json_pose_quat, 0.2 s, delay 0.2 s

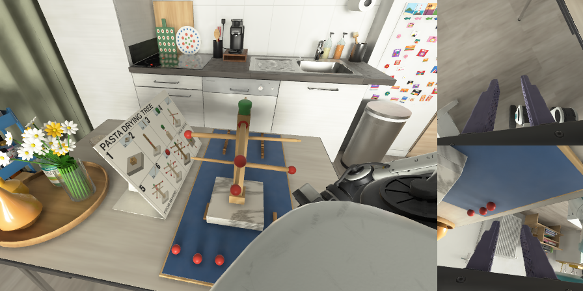R 179 -320 92, 40 73 -55, -90 44 -7, 35. L 391 281 273, 24 -3 -97, 20 -98 8, 36. Base. Head -50 36. Camera 126 -67 554, 52 -62 -59, -77 -64 0
{"right": {"position": [0.179, -0.320, 0.092], "rotation": [0.419, -0.480, 0.737, 0.225], "gripper": 0.035}, "left": {"position": [0.391, 0.281, 0.273], "rotation": [0.026, 0.987, 0.104, 0.120], "gripper": 0.036}, "base": [0.000, 0.000, 0.000], "head": [-0.871, 0.627]}

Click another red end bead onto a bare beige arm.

{"right": {"position": [0.243, -0.300, 0.058], "rotation": [0.445, -0.434, 0.740, 0.257]}, "left": {"position": [0.393, 0.288, 0.274], "rotation": [0.015, 0.987, 0.109, 0.119]}}
